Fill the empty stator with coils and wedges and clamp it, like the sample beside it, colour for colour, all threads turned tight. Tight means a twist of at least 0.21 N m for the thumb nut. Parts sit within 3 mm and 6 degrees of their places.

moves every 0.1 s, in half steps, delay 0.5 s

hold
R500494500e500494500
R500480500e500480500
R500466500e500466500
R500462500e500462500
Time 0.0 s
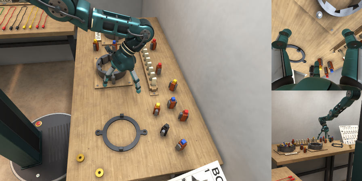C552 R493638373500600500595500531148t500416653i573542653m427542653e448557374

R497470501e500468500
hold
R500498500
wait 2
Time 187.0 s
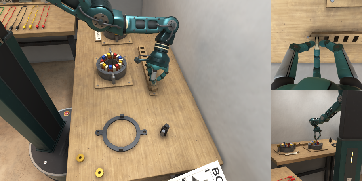C552 R528645383500600499537500593015t500485653i513508653m486508653e472572387

R500470500500498500500t500515492i481489487m518489488
R500452500500492500500i482489488m517490489
R500436500500484500500i481489488m517490489
R502430501501470498500
R505432503500462496500
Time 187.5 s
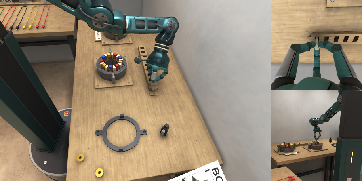C552 R529644383500600500537500593008t500488652i510506652m489506652e472572387

R515446507498476487500
R527462509500500477500
R537482515508528467500
R546494521516548461500
R546500528526560457500
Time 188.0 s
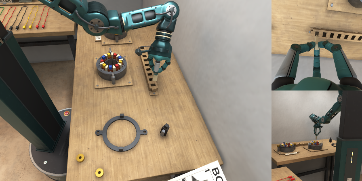C552 R529629383502600500518499598007t500488651i510506652m490506651e467578387

R543500533535566458500
R534498537543570463500
R526496539549572469500
R513494540554572476500
R501494540556572485500
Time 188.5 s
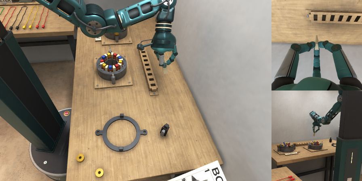C552 R540624388532595504541482589007t500488651i510506652m490506651e465579387

R489494542559572496500
R477494542561572507500
R464494541561572515500i482489488m516490490
R451494538557570525500
R437496539553568536500
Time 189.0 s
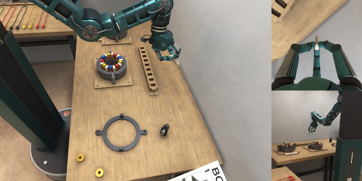C552 R546622399561579511573439531007t500488651i510506652m490506651e461583385

R425498536549566546500
R414500530541564552500
R405502522530562555500
R392502510519560554500
R379504500509560552500
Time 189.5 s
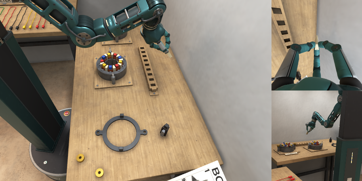C552 R535621410555582513576457451007t500488651i510506652m490506651e456588383

R371506490498560546500i483489488
R368506486492560537500i483488488
R369506489490570529500i483488488
R373506494489580522500i483488488
R385506501493586512500i483488488
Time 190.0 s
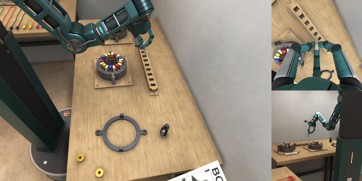C552 R508621414520597512543502410007t500488651i510506652m490506651e445594381

R403506507497584505500i483488488
R423504508501572503500i483488488
R443502505502558501500i483488488
R463502503500540500500i483488488
R479502504500524500500i483488488
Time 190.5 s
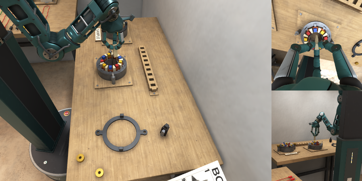C552 R474623412501600499478500403007t500488651i510506652m490506651e418603378

Ri483488488m516490490
Ri483488488m516490490
R500500500500500500500i483488488m516490490
Ri483488488m516490490
Ri483488488m516490490
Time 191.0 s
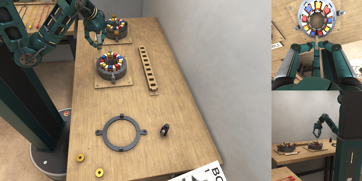C552 R460624413500600500437500422007t500488651i510506652m490506651e403604372

Ri483488488m516490490
Ri483488488m516490490
Ri483488488m516490490
R500502500t500513493i483488488m516490490
R500508500i483488488m516490490
R497516501499502497500i483488488m516490490
R497528501i483488488m516490490
R499534502500502496500i483487488m516490490
R500532500i483487488m516490490
R500522500i483487488m516490490
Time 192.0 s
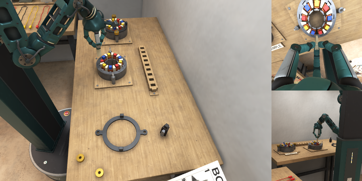C552 R460624413500600500435500424007t500488651i510506652m490506651e402604371

R503512499i483487488m516490490
R507504500i483487488m515490490
R511500497i483487488m515490490
R514500497i483487488m515490490
R511500497i483487488m515490490
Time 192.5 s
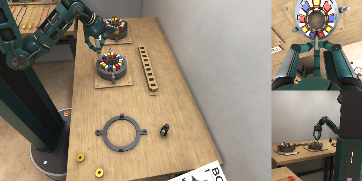C552 R460631414503600500434501425007t500488651i510506652m490506651e397603368

R507500500i483487488m515490490
R503504499i483487488m515490490
R500510500i483487488m515490490
R498516499i483487488m515490490
R497520501i483487488m515490490
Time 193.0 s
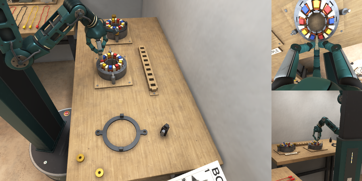C552 R462632413503600500434501425007t500488651i510506652m490506651e398603369

R497522501499500502500i483487488m515490490
R497522501i483487488m515490490
R500520500i483487488m515490490
R500514500t500510495i487490491m512492493
Rt500504499i495496498m504497498
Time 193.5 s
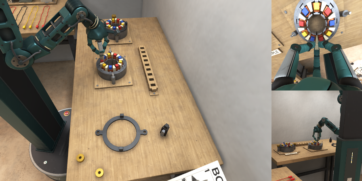C552 R462635413503600500434501425007t500488651i510506652m490506651e397603368

Rt500499500i501500500m499500500
Rt500499500m499501500
Rt500498499i502501499m499501499
Rt500498499m498501499
Rt500494500i506503500m495503500
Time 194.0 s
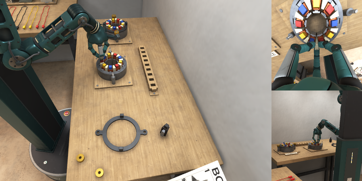C552 R462640413502600499434501425007t500488651i510506652m490506651e396603368

Rt500494501i506504501m495503501
R500500500m495503501
Rt500497501
Rt500497501
Ri502501500
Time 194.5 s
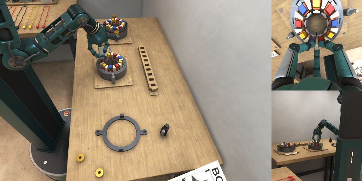C552 R462640413502600499434501425014t500484651i513508651m487508651e396603367

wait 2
R500492500
R500482500t500498500
R502476501i499500500
R503478499499498502500t500501500
R506488494499492502500
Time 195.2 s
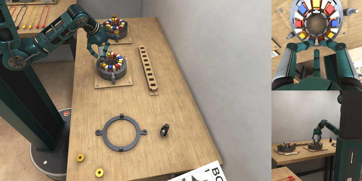C552 R462640413502600499434501425026t500479652i519511652m482511652e396603367

R513496489499482502500
R526498483500468500500
R546498478502454501500
R573498467502436501500
R597496455500420500500
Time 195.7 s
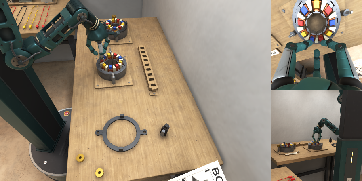C552 R463635413501600499436500423026t500478653i519511652m482511652e398603369

R613494444500416496500
R620492439503420490500
R624490441505438480500
R624490449504454470500
R622494445497460466500
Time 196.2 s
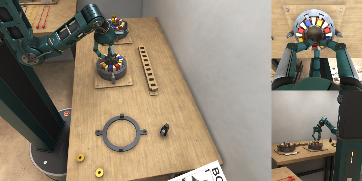C552 R477635405501600500479500402026t500479653i518511652m482511652e414603376

R620496437490460462500
R611496424478456459500
R599494413467452457500
R584492403457442458500
R568490398448436462500
